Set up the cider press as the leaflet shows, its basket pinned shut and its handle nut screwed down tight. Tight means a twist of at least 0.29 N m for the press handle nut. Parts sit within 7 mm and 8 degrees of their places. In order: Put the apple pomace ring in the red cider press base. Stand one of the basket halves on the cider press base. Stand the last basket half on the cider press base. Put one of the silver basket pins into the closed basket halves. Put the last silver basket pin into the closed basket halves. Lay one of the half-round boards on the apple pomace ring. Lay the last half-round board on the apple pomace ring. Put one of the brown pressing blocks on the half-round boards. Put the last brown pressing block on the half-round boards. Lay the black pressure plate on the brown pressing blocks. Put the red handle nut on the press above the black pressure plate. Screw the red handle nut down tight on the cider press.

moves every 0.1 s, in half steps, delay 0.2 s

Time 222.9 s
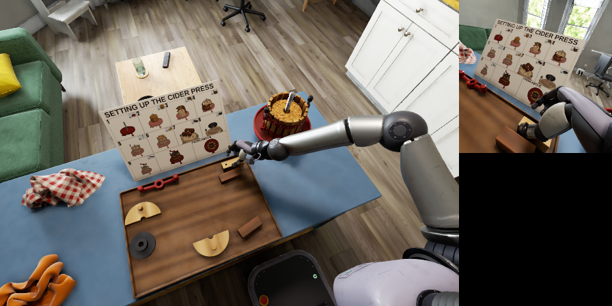C560 R493684343448582476457500590020t513517605i513562605m505536562r492534555e584606318

B500567500
B500568500
B500568499
B500567499
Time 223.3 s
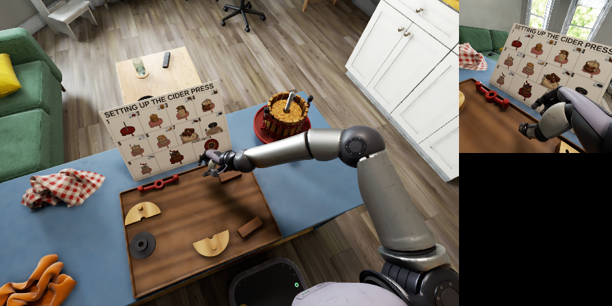C560 R466684333448582476457500590020t513517605i513562605m505536562r492534555e558606308

B500564500
B500559500
B500553500
B500546500
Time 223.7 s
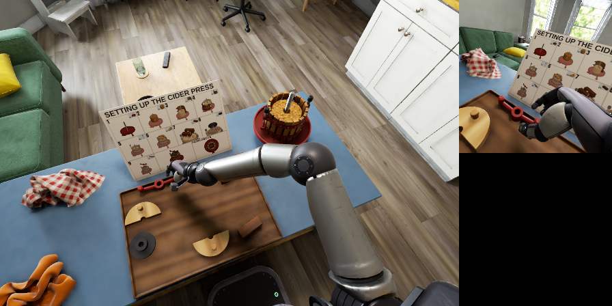C560 R437684322448582476457500590020t513517605i513562605m505536562r492534555e532606298

B500537500
B500528500
B500518500
B500509500
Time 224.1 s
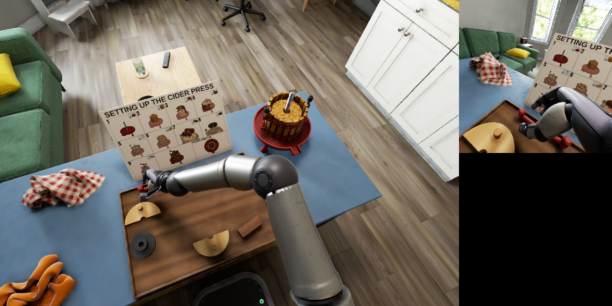C560 R423684317448582476457500590020t513517605i513562605m505536562r492534555e516606292

hold
hold
hold
hold
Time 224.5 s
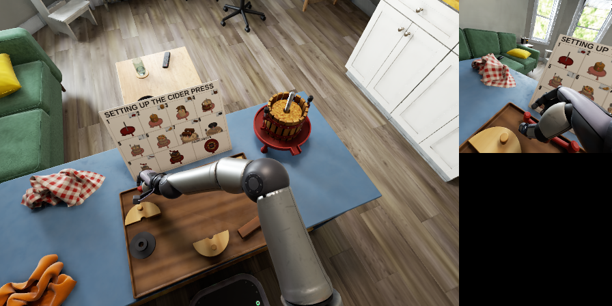C560 R422684317448582476457500590020t513517605i513562605m505536562r492534555e514606291

hold
R494508490500494500500
R489518481500488500500
R482530469500482500500
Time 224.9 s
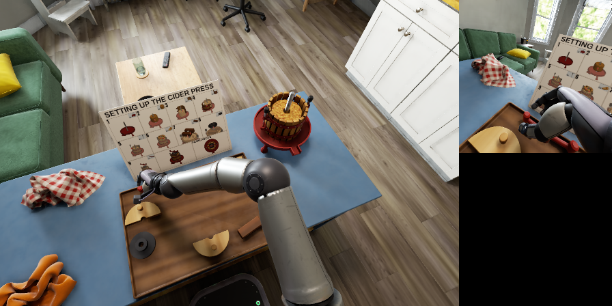C560 R422685316448582475456500590020t513517605i513562605m505536562r492534555e514606291

R478536462500478500500
R479534464500480500500
R484526472500484500500
R490516483
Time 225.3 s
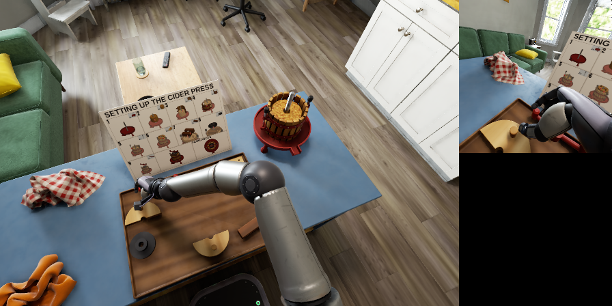C560 R419690311452582470446500584020t513517605i513562605m505536562r492534555e512611292

hold
hold
hold
R497518495
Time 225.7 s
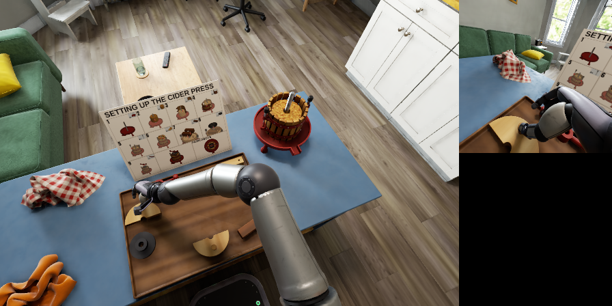C560 R418693309453582467443500582020t513517605i513562605m505536562r492534555e511613292

R493538492500498500500
R491552492
R492556493
R494550494
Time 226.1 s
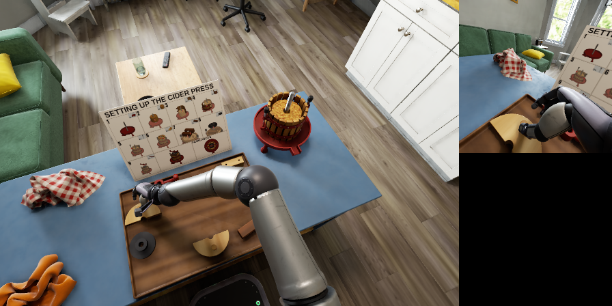C560 R417698308453582467442500582020t513517605i513562605m505536562r492534555e510618292

R498542497
R501528497
hold
hold
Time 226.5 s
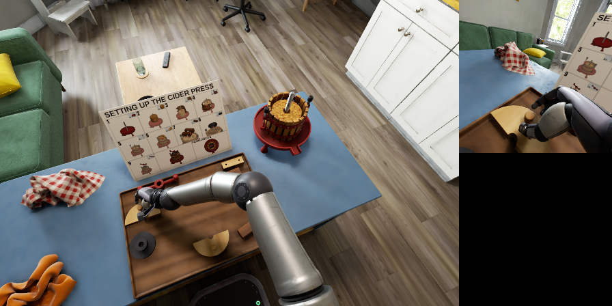C560 R416705307453582467442500582020t513517605i513562605m505536562r492534555e509626293

hold
hold
Rt500505500i500495500
hold
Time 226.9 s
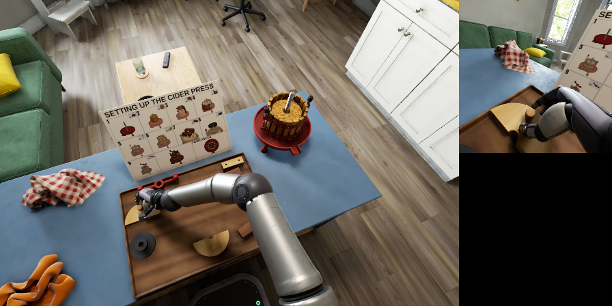C560 R416706307453582467442500582020t513517605i513562605m505536562r492534555e510626293

Rt500505500i500495500
Rt500504500i500495500
Rt500504500i500495500
R499498498t499504500i500495500
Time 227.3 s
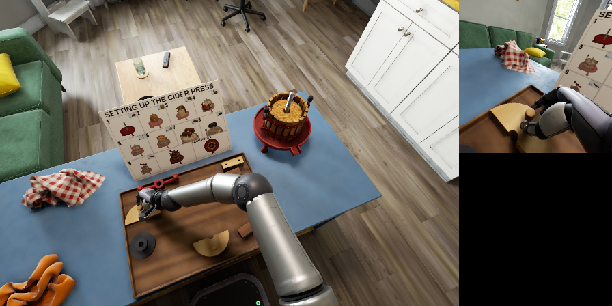C560 R416706307453582467442500582011t513522605i513556606m505536562r492534555e510626293

Rt499504500i500494500
Rt500504500i499500500
Rt500503499i500496499
Rt500507498i501492497m500500499r500500499
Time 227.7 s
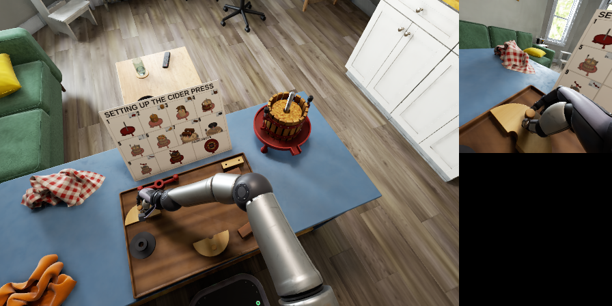C560 R416706307453582467442500582007t513525605i513553606m505536562r492534555e510626293

Rt501511497i502487496m501500497r500500497
Rt501511497
Rt501512496i502488496m500500497
Rm500500497r500500498
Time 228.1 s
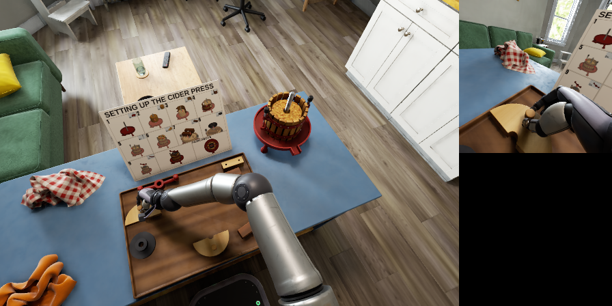C560 R416706307453582467442500582005t513526605i513551605m506536560r492534553e510626293

Rr500500498
Rm500500497r500500498
hold
Rm500500497r500500498
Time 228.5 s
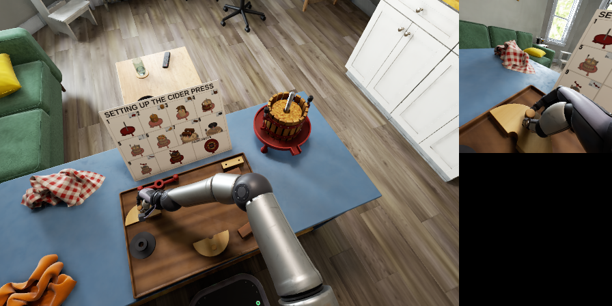C560 R416706307453582467442500582005t513526604i513551605m506537557r492534551e510626293

hold
hold
Rm500501499r500501498
hold
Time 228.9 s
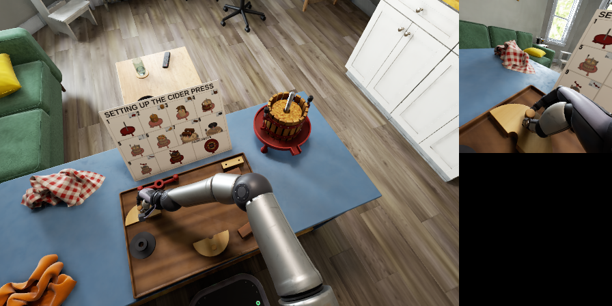C560 R416706307453582467442500582005t513526604i513551605m506537554r492534549e510626293

R500496500
R500484500
R499470498r500501500
R501456497
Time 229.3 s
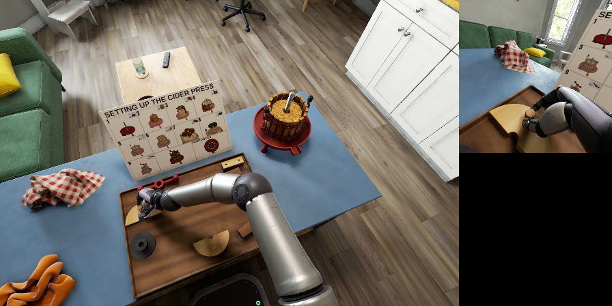C560 R416705307453582467442500582006t512526604i513551605m506538553r492535547e510626293

R501448497
R502452499
R501460497
R499474498
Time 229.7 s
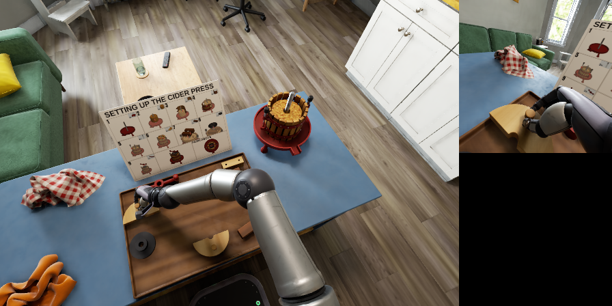C560 R416698307453582467442500582006t512526604i513551605m506538553r492536547e510618292

hold
hold
hold
R501498497
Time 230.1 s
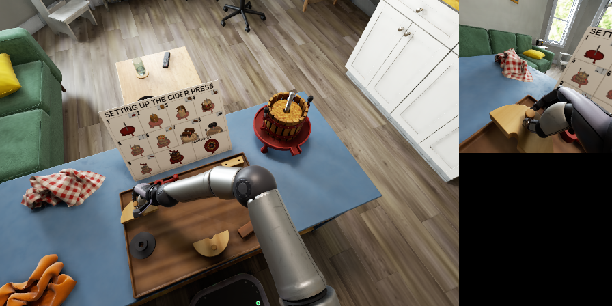C560 R416695307453582467442500582006t512526604i513551605m506538553r492536547e510615292

hold
hold
R516484507500506500500
R533468518500512500500
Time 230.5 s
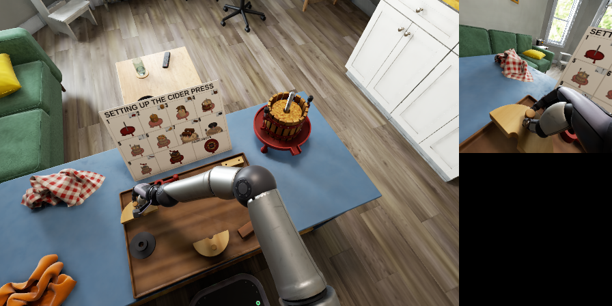C560 R416695307453582467442500582006t512526604i513551605m506538553r492536547e510615292

R560446532500518500500
R580430542500524500500
R593418548500528500500e584426498
R596414551498530501500
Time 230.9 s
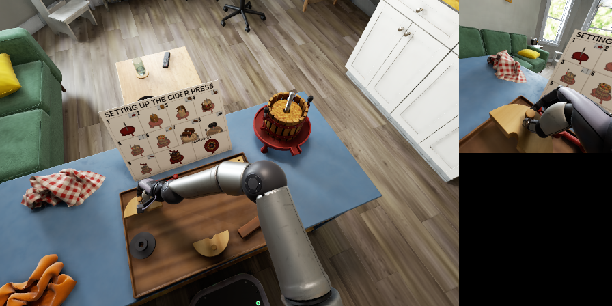C560 R426686314449582473452500588006t512526604i513551605m506538553r492536547e517608293

R598412550498530501500
R599412551500530500500
R597412552500530500500
R597412552499530498500t503512497r499501499
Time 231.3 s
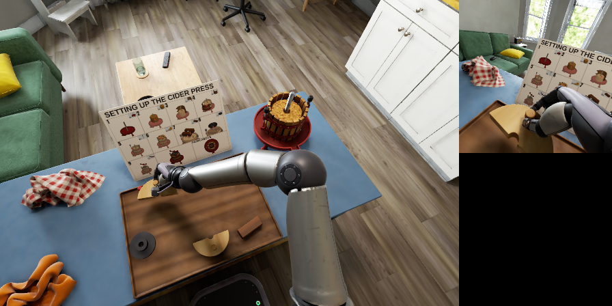C560 R441673322445581481467500594006t512526604i513551605m506538553r492536547e532595290

R597412552499532498500
R597412552499532498500
R597414552500532500500
R598416554500532500500
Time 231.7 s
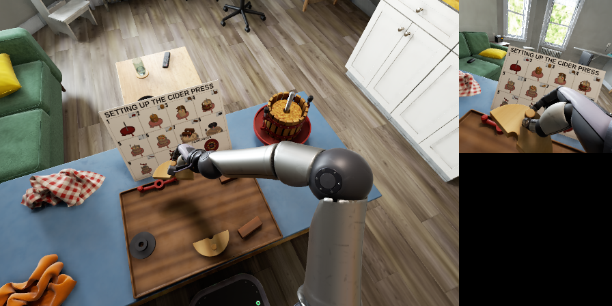C560 R458658332443581491484501599006t513526605i513551605m506538553r491536546e539580281

R601420555500532500500
R605422557500534500500
R606428559502536499500
R610434561502536499500e422468441
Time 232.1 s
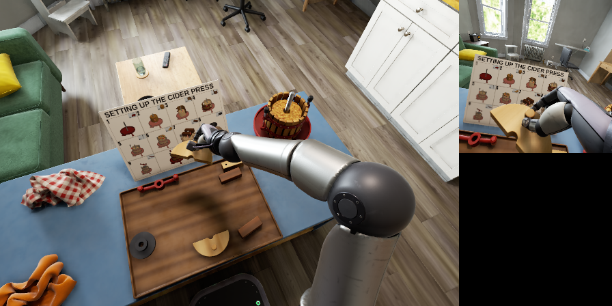C560 R475645341442581501503501600006t513526605i513551605m506538553r491536546e536568267

R611444560502536499500e431486464
R615452563500538500500
R615464563500538500500
R618472564500538500500
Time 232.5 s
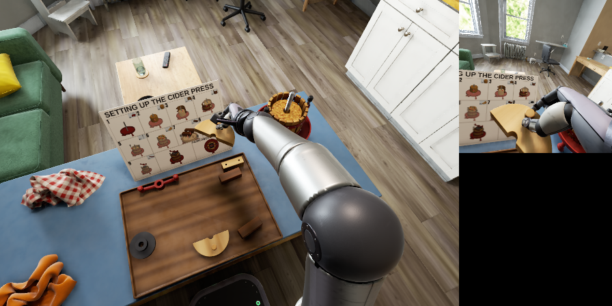C560 R495635353443581514525501597006t513526605i513551605m506538553r491536546e524564260

R619482565502538499500
R619490565502540499500
R619496565502540499500
R619502565500540500500
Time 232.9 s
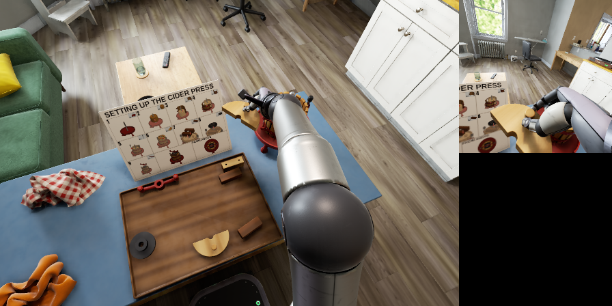C560 R515632365447581526546501589006t513526605i513551605m506538553r491536546e521567264

R619506565500540500500
R619508565500540500500e494562566
R617508566502540499500t501512496e501570569
R616508565502538499500e511576570
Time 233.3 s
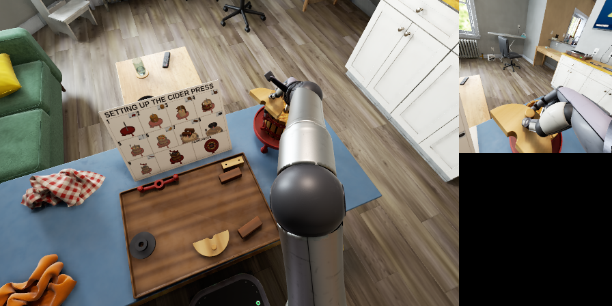C560 R536633377455581537566502576006t513526605i513551605m506538553r491536546e520575274

R613508564502538499500
R606508559502536499500
R585506548502530499500
R564504535502522499500
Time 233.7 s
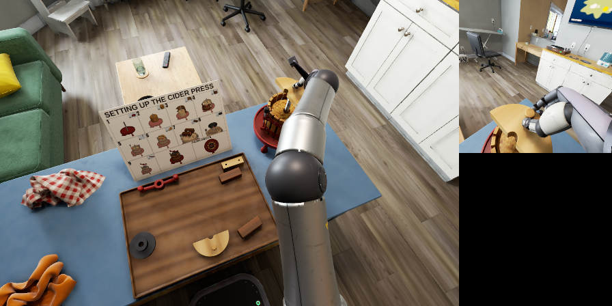C560 R556634389464581547581502559006t513526604i513551605m506538553r491536546e523589286

R536500518
hold
hold
hold
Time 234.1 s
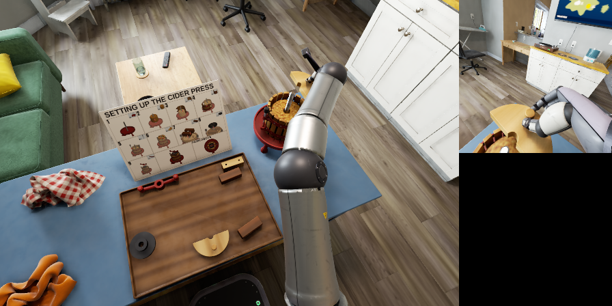C560 R565635394469581550586501551006t513526604i513551605m506538553r491536546e528597291

hold
hold
R497516499
R494536501499498498500
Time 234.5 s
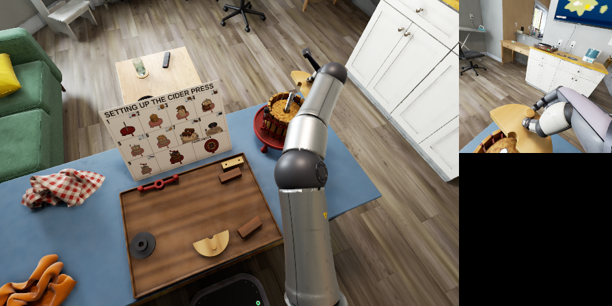C560 R565635394469581550586501551006t513526604i513551605m506538553r491536546e528597291

R492558502500496496500
R489568502500496496500
R487568501
R487562498501498497500
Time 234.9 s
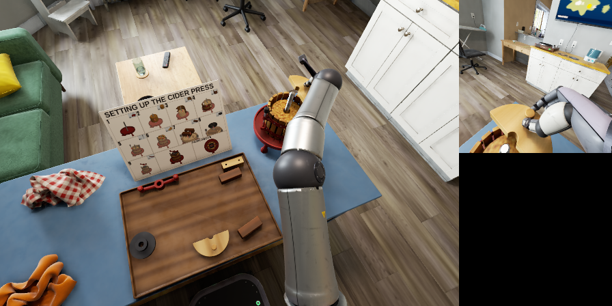C560 R564645395470582549585499553006t513526604i513551605m506538553r491536546e527599292

R489552497
R490542494
R493526495
hold
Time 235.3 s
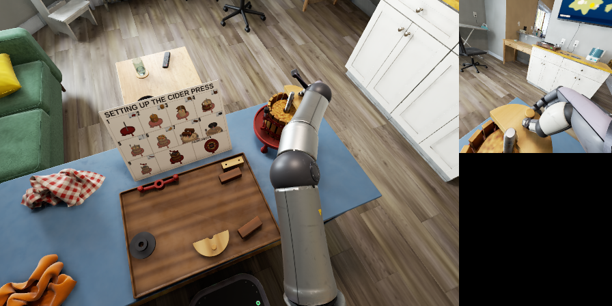C560 R562654395470582549585499553006t513526604i513551605m506538553r491536546e527603293

hold
hold
hold
hold
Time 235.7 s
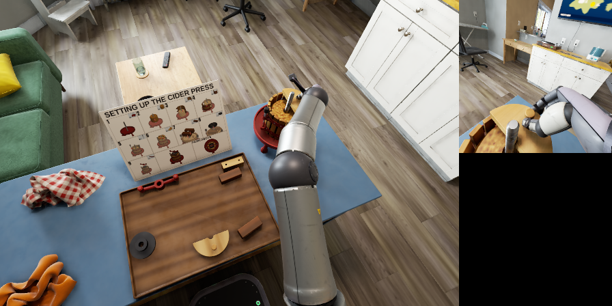C560 R562656395470582549585499553006t513526604i513551605m506538553r491536546e526603293

hold
hold
hold
R498508497
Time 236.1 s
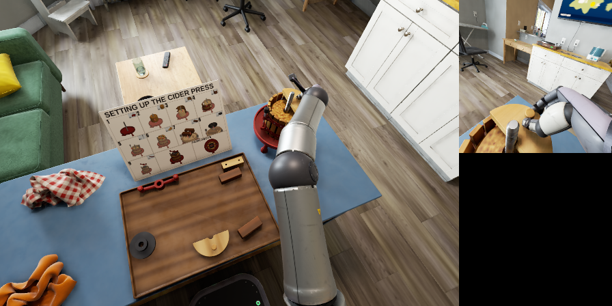C560 R562656395470582549585499553006t513526604i513551605m506538553r491536546e526603293

R498520497
R498534497
R498536497
R498534497
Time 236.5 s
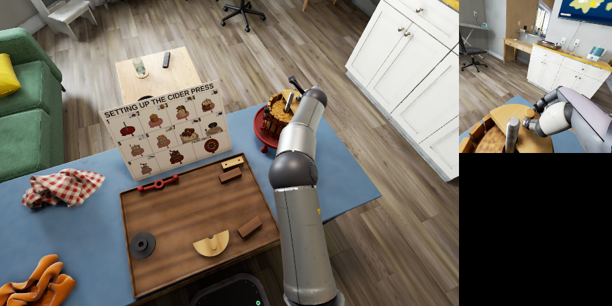C560 R562659395470582549585499553006t513526604i513551605m506538553r491536546e527604293

R498526497e503514505
R501514497e502512503
Re501506502
hold
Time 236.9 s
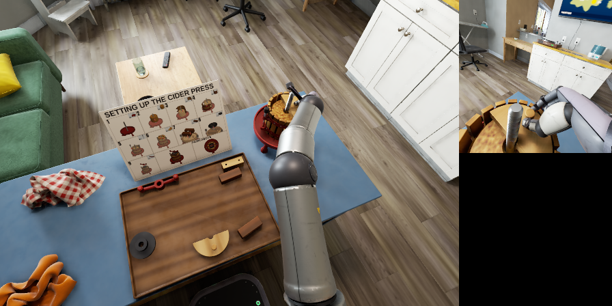C560 R562665395470582549585499553006t513526604i513551605m506538553r491536546e527606294

hold
hold
R498498497t500509497i501492497
Rt500503499i500497499
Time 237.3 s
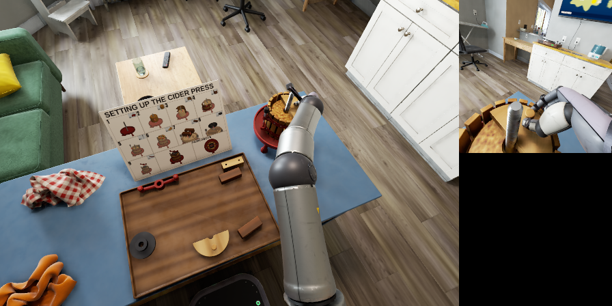C560 R562665395470582549585499553006t513526604i513551605m506538553r491536546e527607294

Rt500499500i500501500
Rt501498500i500502500
Rt501497500i500503500
Rt501497500i500503500
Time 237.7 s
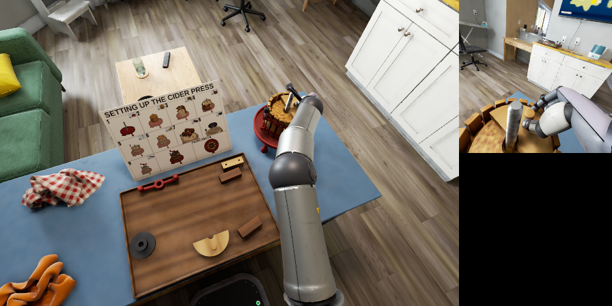C560 R562665395470582549585499553009t512524604i513553605m506538553r491536546e527607294

Rt500498500i500503500m500500501r500500501
Rm500499504r500499504
Rm500500505
Rm500500505r500499504
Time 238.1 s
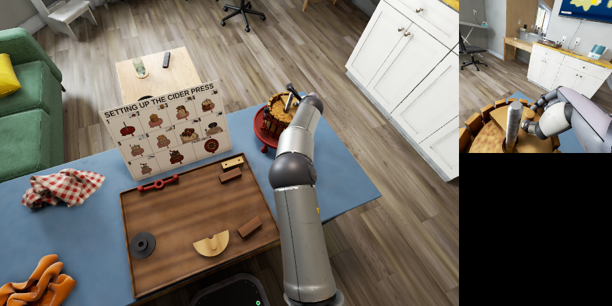C560 R562665395470582549585499553012t513522604i513557605m506537554r491536548e527607294

Rm500500505r501499504
Rm500499503r501499504
Rm500500503r500499504
Rr500499502
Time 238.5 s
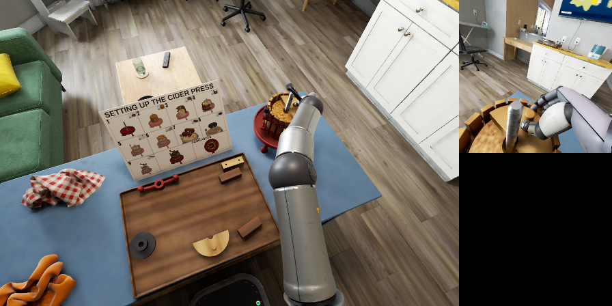C560 R562665395470582549585499553013t513522604i513557605m506537561r492535553e527607294

hold
R499488498
R499472498
R499450498
